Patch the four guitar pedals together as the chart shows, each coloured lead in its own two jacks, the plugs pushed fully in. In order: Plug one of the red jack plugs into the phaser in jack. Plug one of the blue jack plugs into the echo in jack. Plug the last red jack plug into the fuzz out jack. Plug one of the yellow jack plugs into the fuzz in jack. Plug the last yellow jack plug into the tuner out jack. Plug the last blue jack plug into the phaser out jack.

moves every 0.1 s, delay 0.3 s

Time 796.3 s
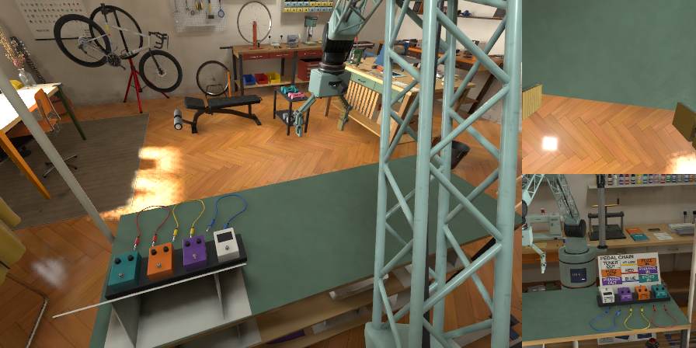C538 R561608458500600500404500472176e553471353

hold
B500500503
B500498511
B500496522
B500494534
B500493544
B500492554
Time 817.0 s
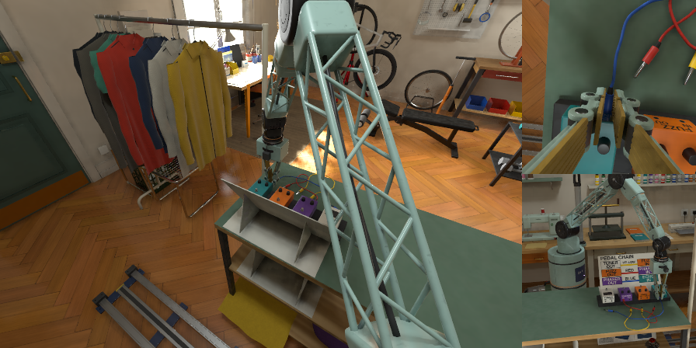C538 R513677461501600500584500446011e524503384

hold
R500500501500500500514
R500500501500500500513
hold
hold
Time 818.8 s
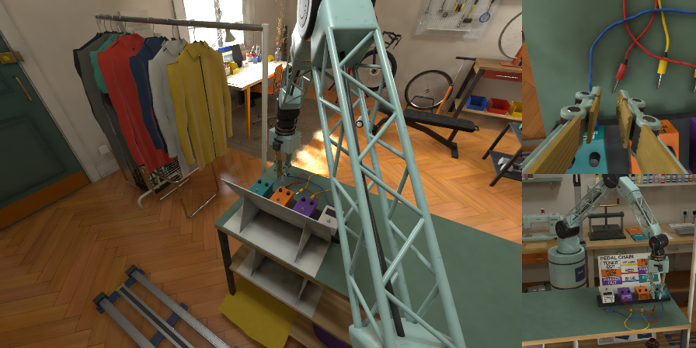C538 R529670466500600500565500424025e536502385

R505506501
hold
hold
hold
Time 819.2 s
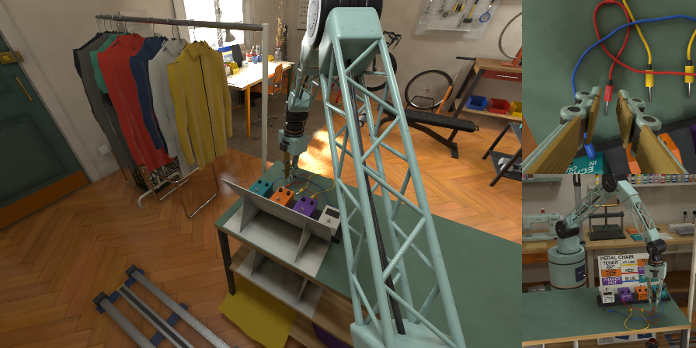C538 R536675469500600499551499414025e540506388

R499508501
R499515501501499500500
R500521501
R500520499
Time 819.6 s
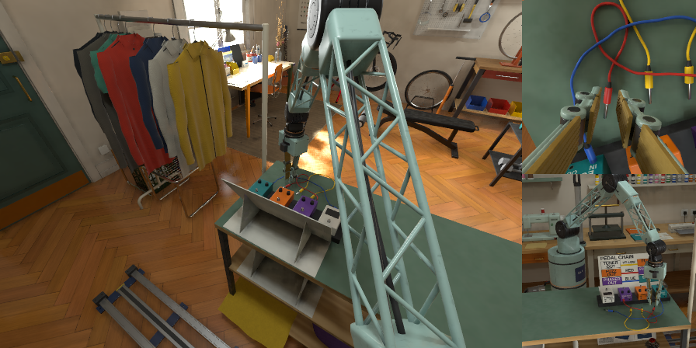C538 R536675469500600500551499414025e539506388

R500517499
R500513500
R500505500
hold
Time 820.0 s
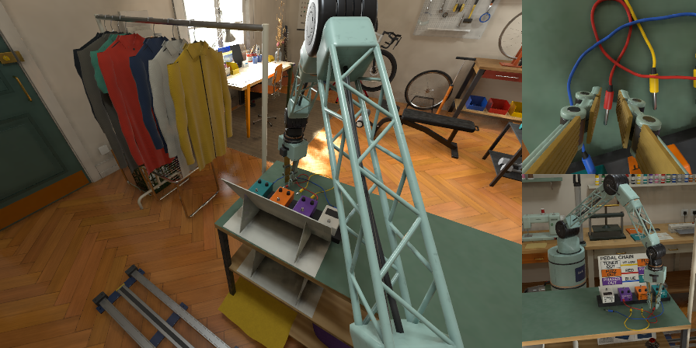C538 R536683469500600500551500414025e539511391

hold
R500500500500500500475
hold
hold
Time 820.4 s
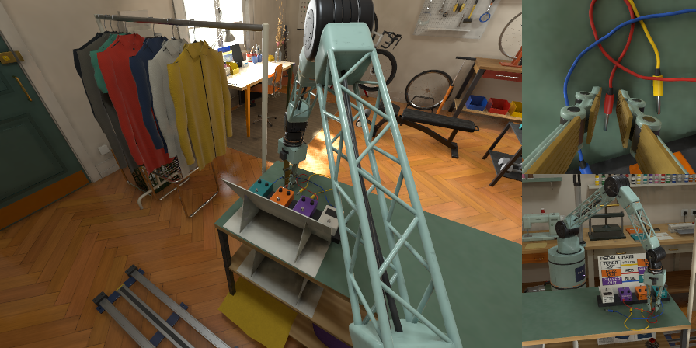C538 R536686469500600500551500414025e539512392

hold
hold
hold
hold
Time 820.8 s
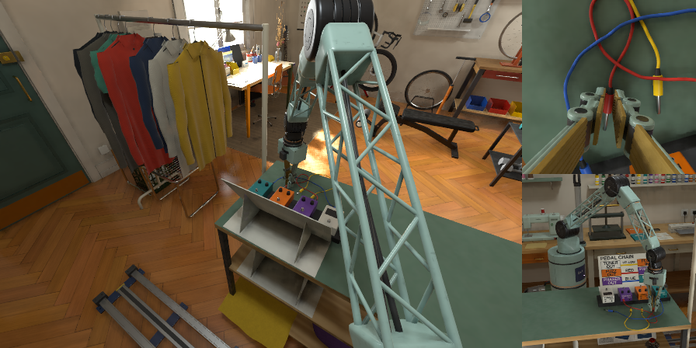C538 R536686469500600500551500414012e539512392

hold
R500490500
R500479500
R500468499500498500500
R500466498499495500500
R499474495499489500500
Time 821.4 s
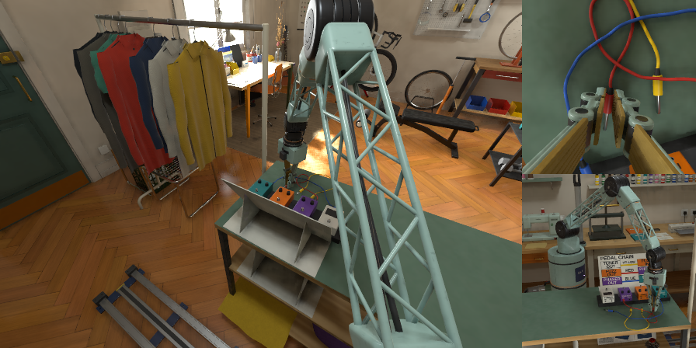C538 R536683469500600500551500414011e539509390

R499484491499484500500
R499497487499481500500
R499502485499480500500
R498509487499480500500
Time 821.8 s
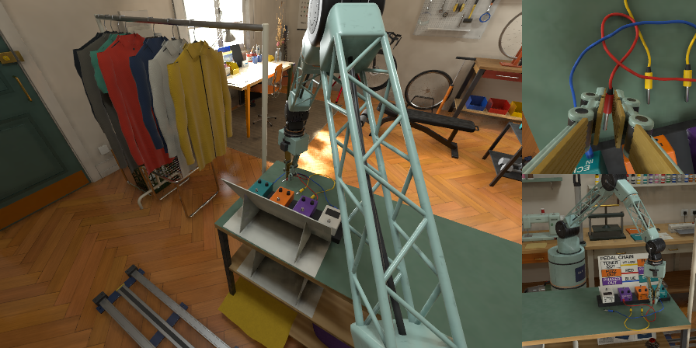C538 R536671468500600501561500421011e539502385

R498513490499482500500
R498514492499489500500
R498513493
R498507495
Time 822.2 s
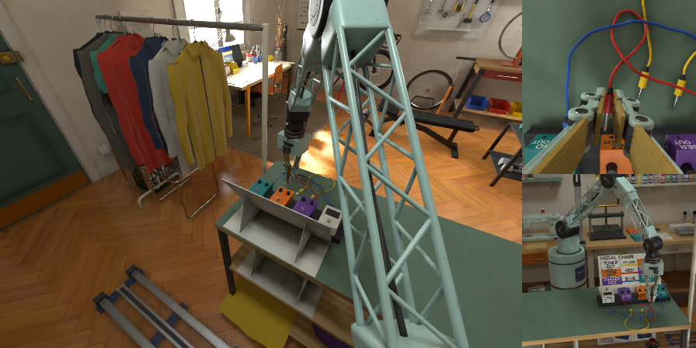C538 R535673462500600500581500441011e539501384

hold
hold
hold
R498500497
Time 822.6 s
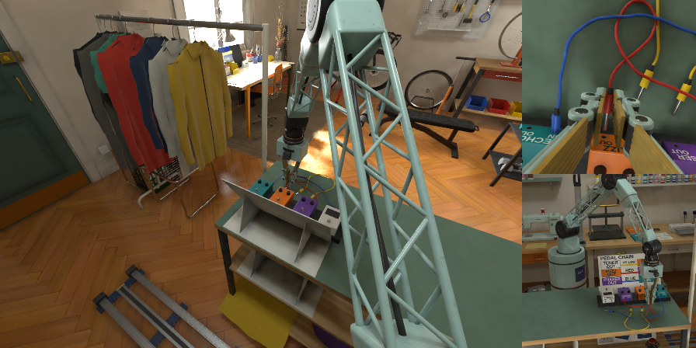C538 R535677460500600500584500446011e538502384

R496500494
R495500492
R495500491
R494500490
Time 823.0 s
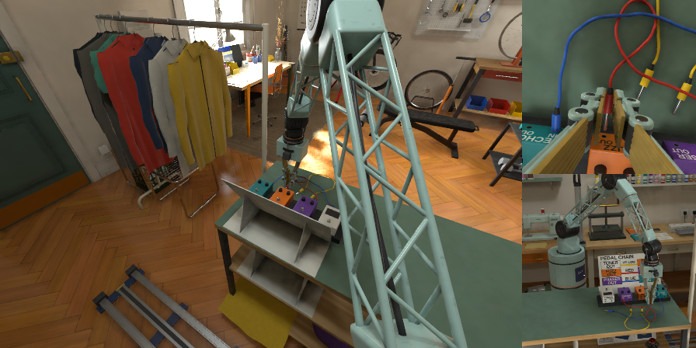C538 R534677459500600499584500446011e538501384

R493500489
R493500489
R493500488
R493500488
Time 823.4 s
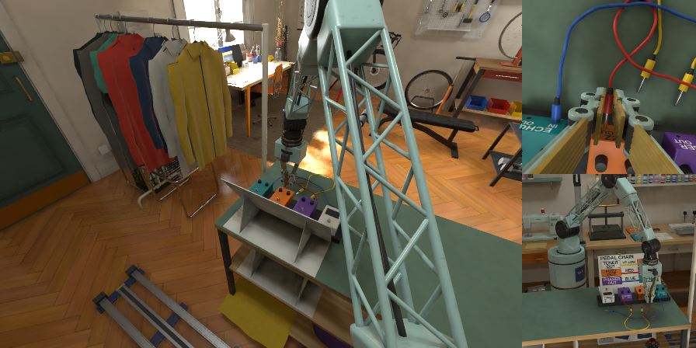C538 R532677455500600500584500446011e536499382

R492500487
R494500491
R497500495
R499500498498500501500
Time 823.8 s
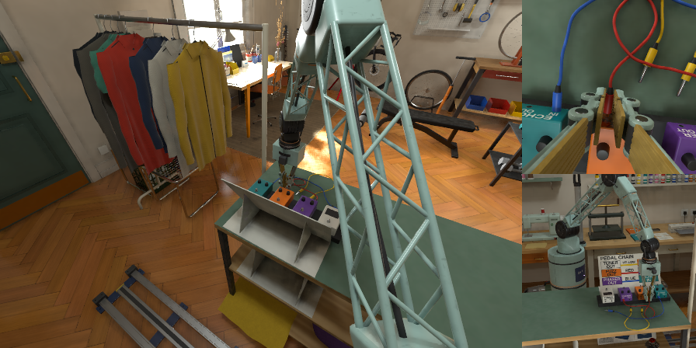C538 R529677451501600501584500446011e534497381

R501500501
hold
R500500501
hold
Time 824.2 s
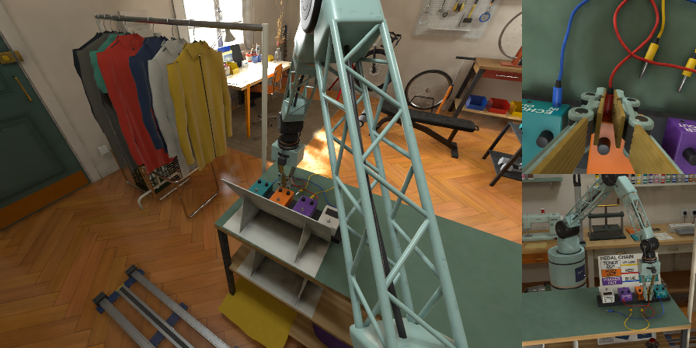C538 R529677451501600500584500446011e534498381

hold
R500500501500500500514
R500500501501500500513
hold
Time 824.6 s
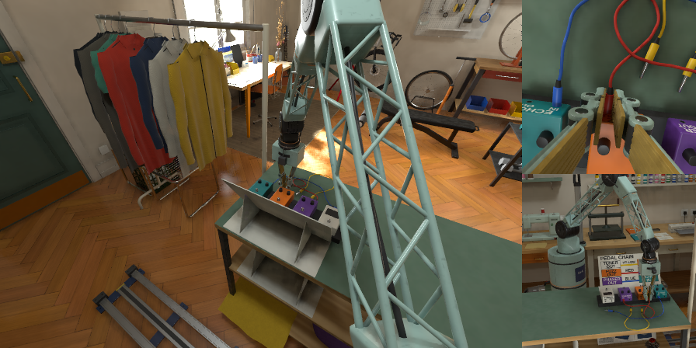C538 R529677451500600500584499446011e535498381

hold
hold
hold
R501495500
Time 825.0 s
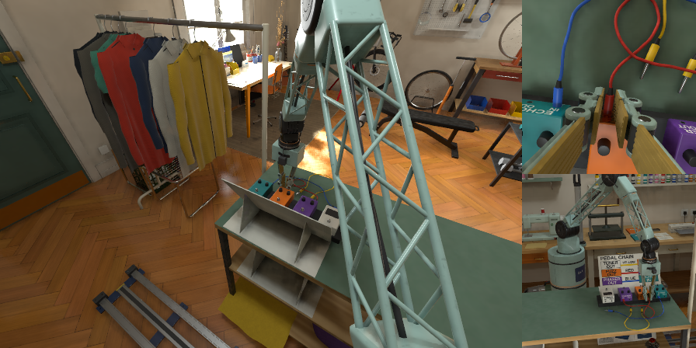C538 R529677451500600500584500446025e535498381

R502487500
R507482503500502500500
R516482507500505500500
R528487511499508500500
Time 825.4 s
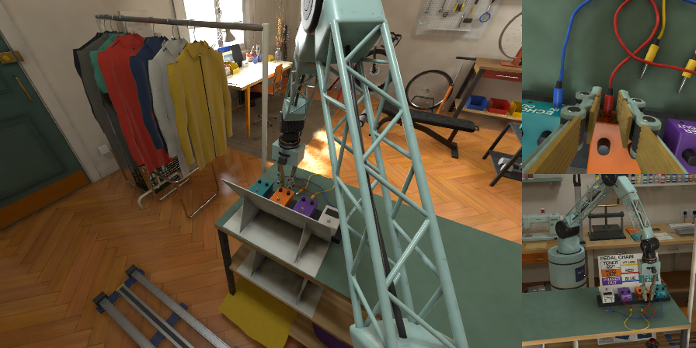C538 R530675451500600500584500446025e535496380

R538494515499510500500
R539503516500511500500
R535510514500509500500
R526512509500508500500
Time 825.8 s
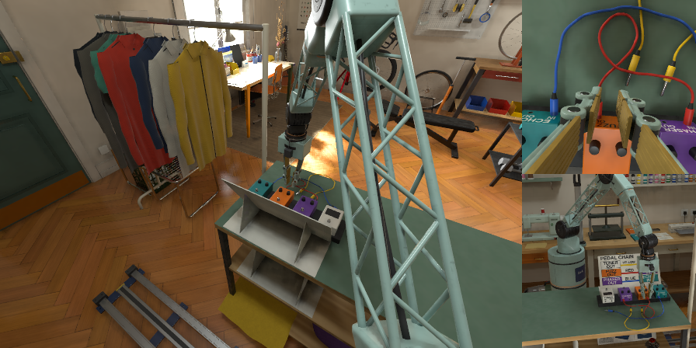C538 R540669455500600500578500438025e542495379

R517514507501506499500
R509511504501503499500
R503505501501501499500
hold
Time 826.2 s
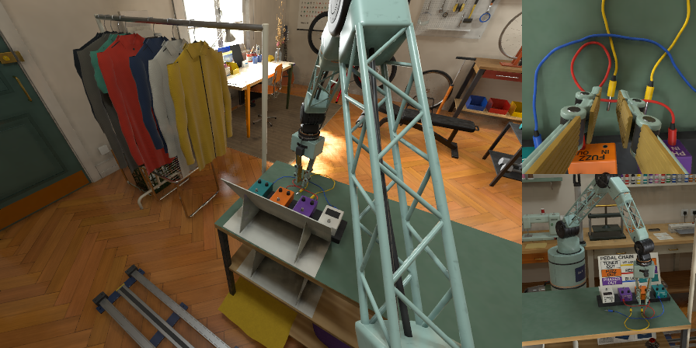C538 R551674460499600499571500429025e549500383

hold
hold
R498502502
R496504504
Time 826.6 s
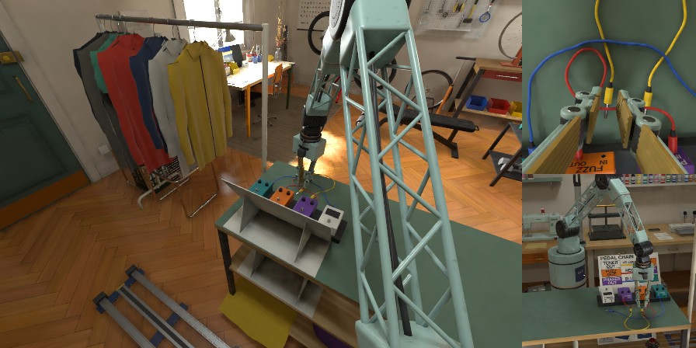C538 R552675460500600500570500428025e549501384

R496510503
R498514501
R500514500
R501512500
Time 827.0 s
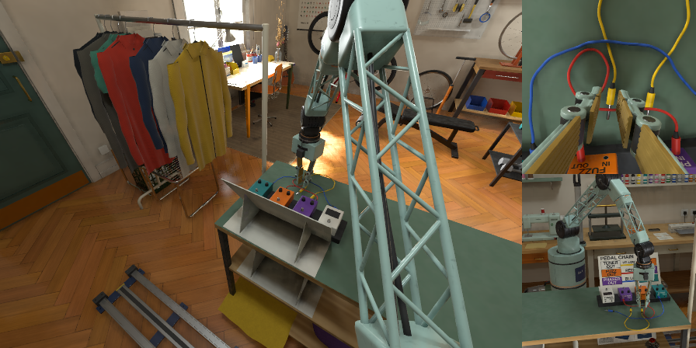C538 R551677461500600500570500429025e549502385

R502507498
R504503497
R503503497
R501507499
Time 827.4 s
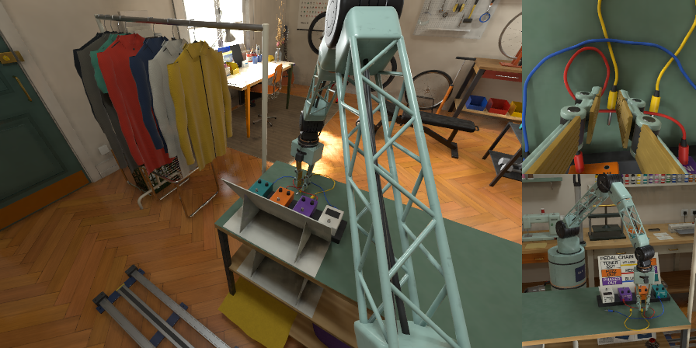C538 R551682461500600500570500429025e549505387

R500510499
R500508500
R500505500
hold
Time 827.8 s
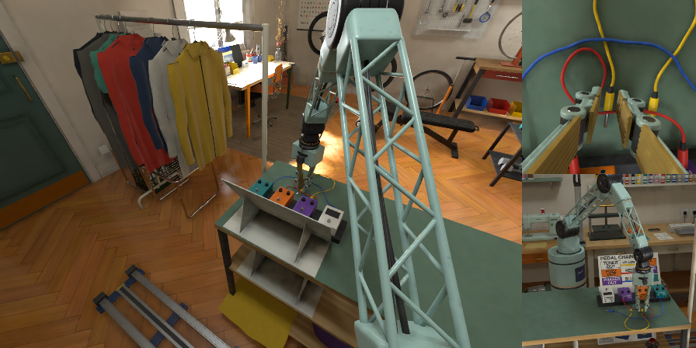C538 R552684460500600500570500429025e549506388

R500502500500500500490
R500502500500500500490
R500502500500500500490
hold
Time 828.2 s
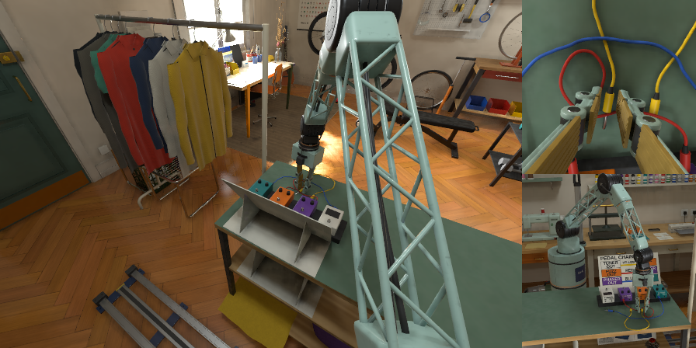C538 R552685460500600500570500429025e550507388

R500501500500500499493
R500501500500500499493
R500501500500500500494
R501501500500500500494
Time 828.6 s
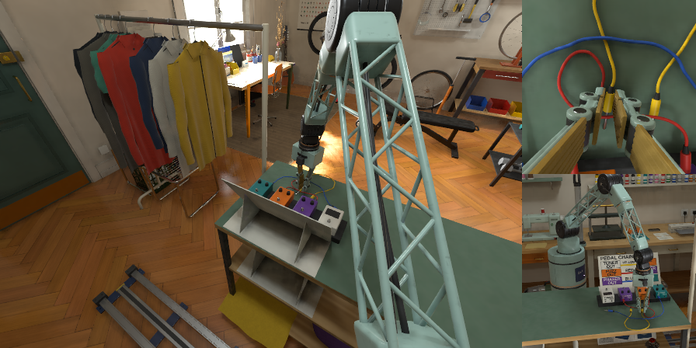C538 R552685460500600500570500429012e549507389

R501501500500500500494
hold
hold
R500492500
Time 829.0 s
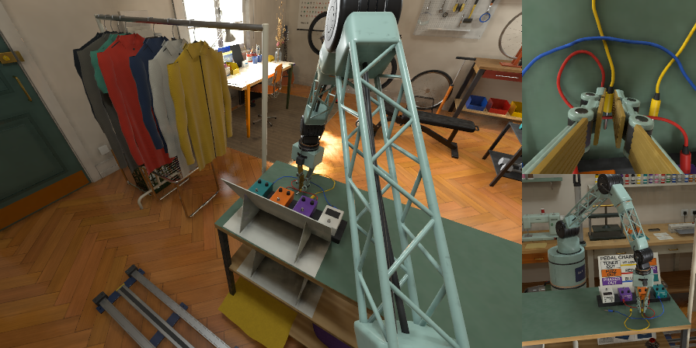C538 R552685460500600500570500429011e549507388

R500482500
R500471499
R498467499500499500500
R491473495499493500500
R483483490499487500500
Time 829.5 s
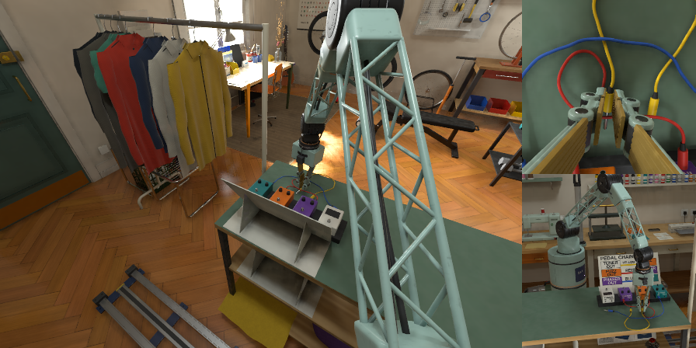C538 R552681460500600501570500429011e549503385

R480501489499484500500
R482512489499486500500
R488516491499492500500
R493512494
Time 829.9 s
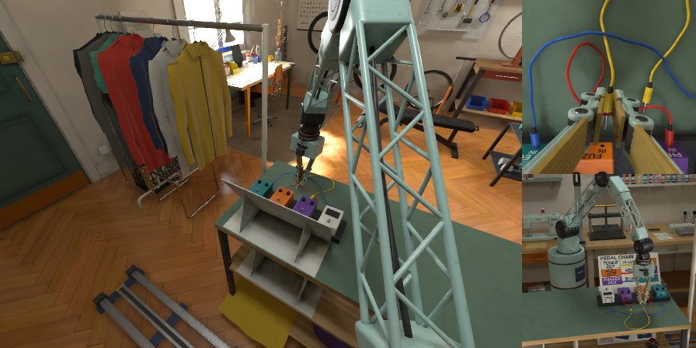C538 R548671457500600501578500438011e546497381

R497505497
R499503499500500501500
R500500499
hold
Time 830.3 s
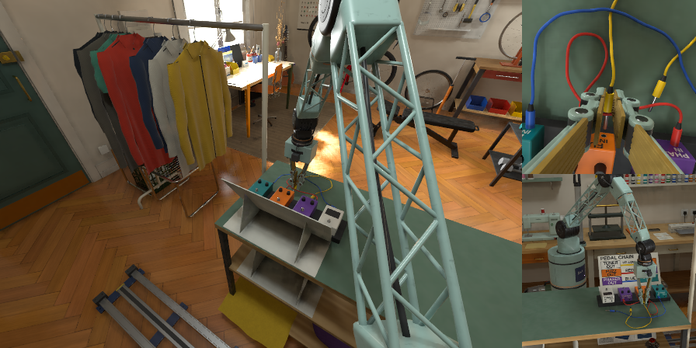C538 R543677454501600500584499446011e543499382

hold
hold
R501500501
R504501508
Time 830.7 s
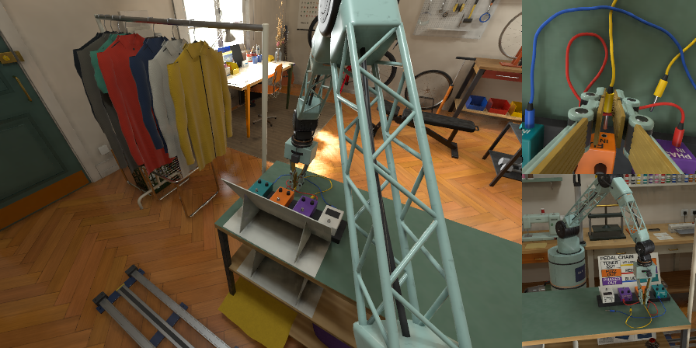C538 R543677454500600500584500446011e543499382

R509502515
R514503522
R516503525
R516501526
R515497524
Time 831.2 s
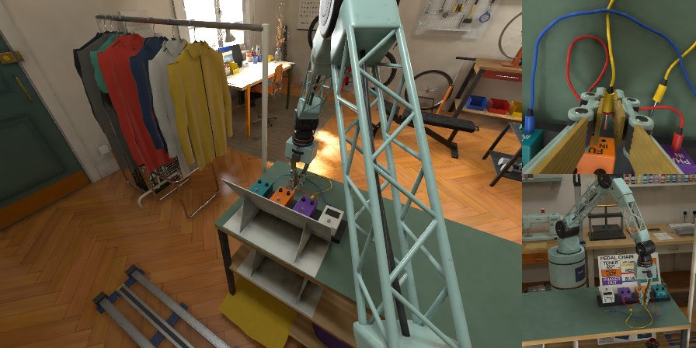C538 R545677458500600499584500446011e546502385

R510486516
R503476505
R493477490
R487487480
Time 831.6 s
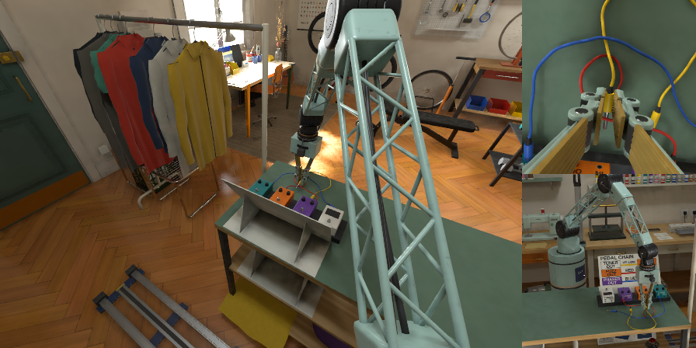C538 R552677468500600499584500446011e549506388

R484497475
R484499473
R486507477
R488514481
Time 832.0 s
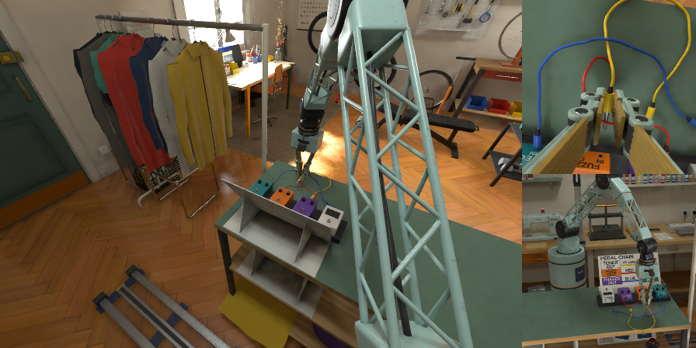C538 R549670464500600501584500446011e546498382

R493519489
R497517495
R500510498
R500504499
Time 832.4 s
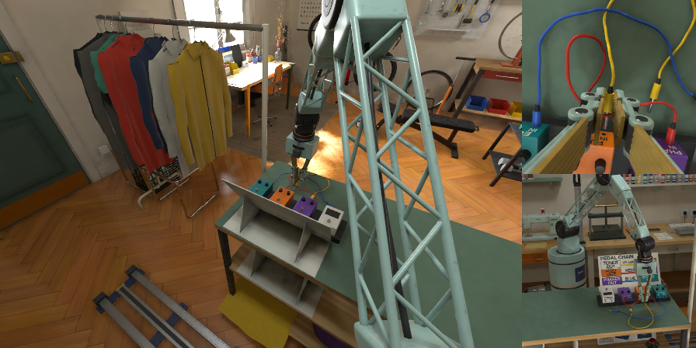C538 R543673455500600500584500446011e543497381

hold
hold
hold
hold
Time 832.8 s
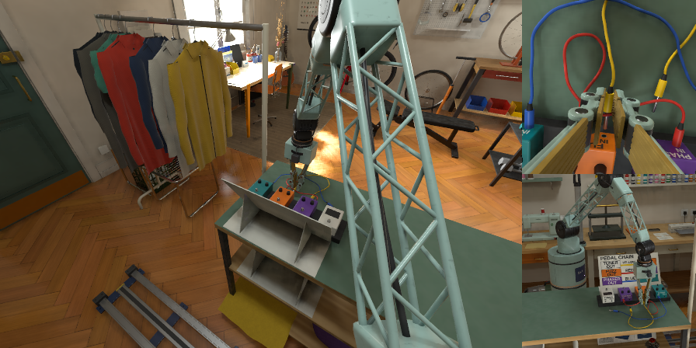C538 R543677454500600500584500446011e543499382

R505502508
R510505516
R516507526
R519507532
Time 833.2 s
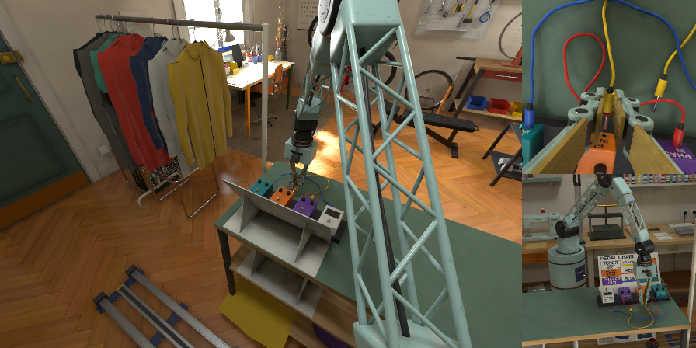C538 R543677455500600500584500446011e544499383

R521504534
R520502532
R516500526
R512501519
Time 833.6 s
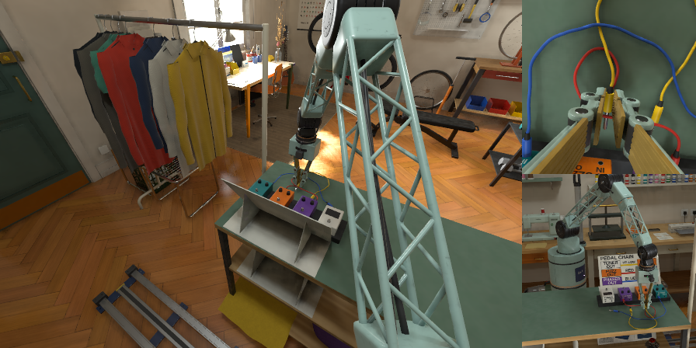C538 R551680467500600498584499446011e549508389

R507501511
hold
hold
hold
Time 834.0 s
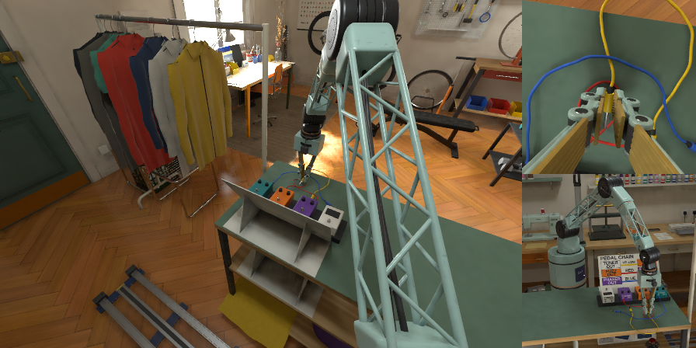C538 R556680475500600499584500446011e552512392

R498490497
R496480493
R491473485
R485477477
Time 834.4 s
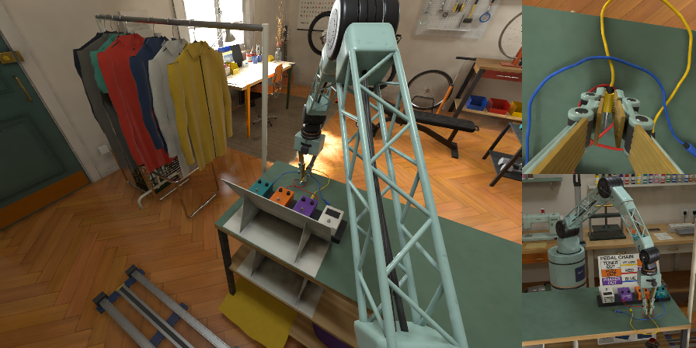C538 R556679475500600500584500446011e552511391

R480486468
R477496463
R478507465
R482513471
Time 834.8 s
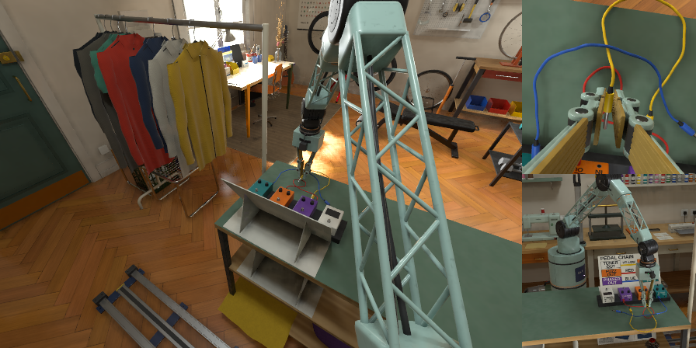C538 R551670466500600501584501446011e548500383

R489517483
R496517493
R500511498
hold
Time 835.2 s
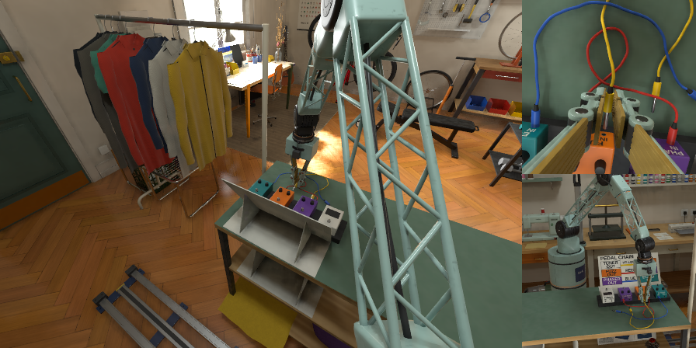C538 R543674455501600501584500446011e543497381

R500499500
hold
hold
R498500497
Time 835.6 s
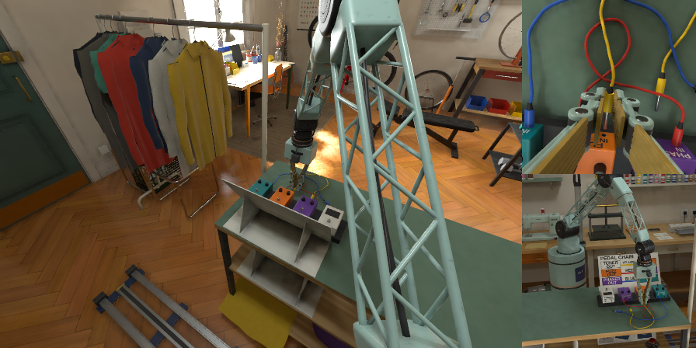C538 R543677454500600500584500446011e543499382

R496500494
R494500492
R494500492
R494500491
R493500489
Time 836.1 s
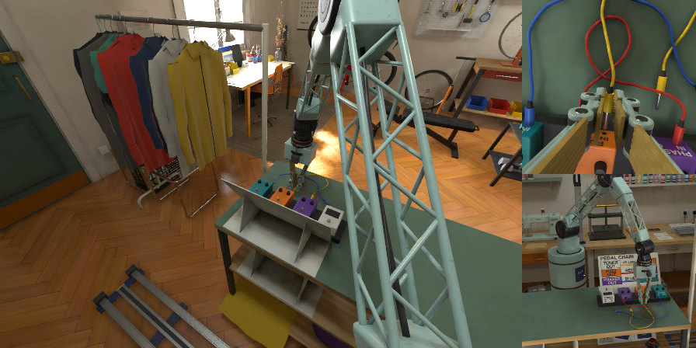C538 R542677452500600500584500446011e543498381

R492500488
R492500488
R492500488
R492501487
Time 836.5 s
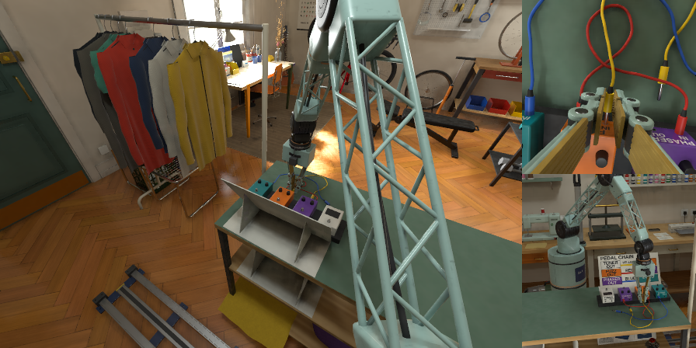C538 R539677449500600501584500446011e541496380

R494501490
hold
R499501498
R500501501
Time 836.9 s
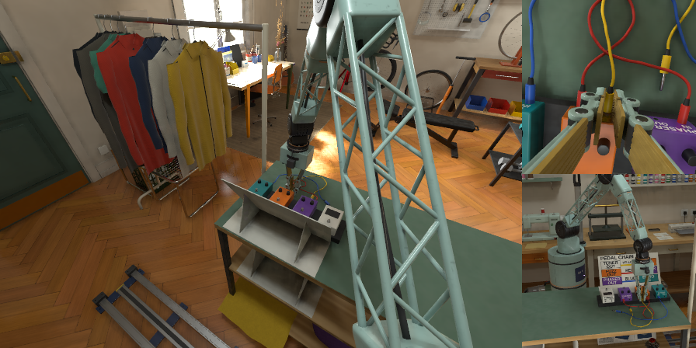C538 R537677445501600502584500446011e539494378

R500500501
R500500501
hold
hold
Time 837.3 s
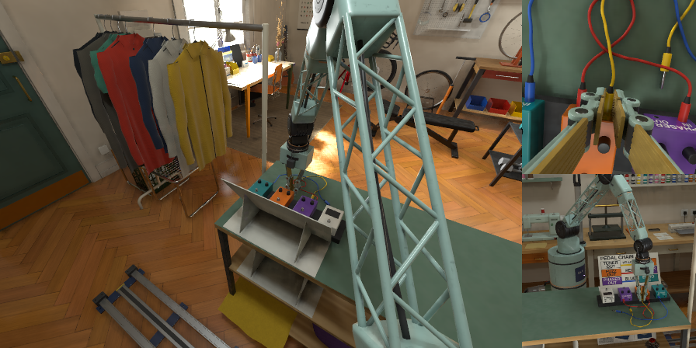C538 R537677445500600500584499446011e540495379

R500500501500500500514
R500500501500500500513
hold
hold
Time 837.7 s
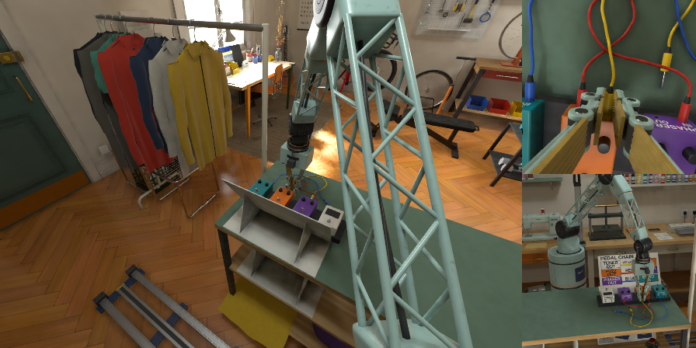C538 R537677445500600500584500446011e540495379

hold
hold
R500495500
R501488500
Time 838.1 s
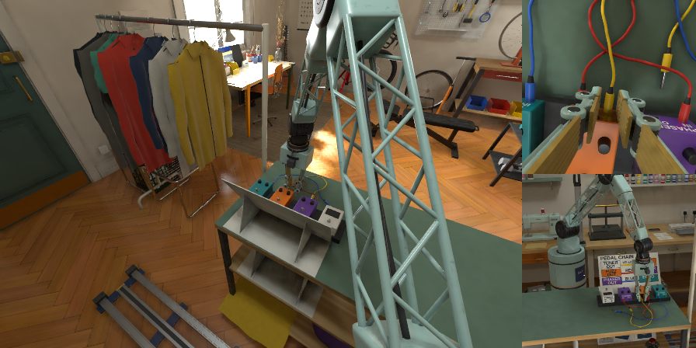C538 R537677446500600500584500446025e540495379

R508482501
R518482503500499500500
R530487505
R540494506500499500500
R543500507500498500500
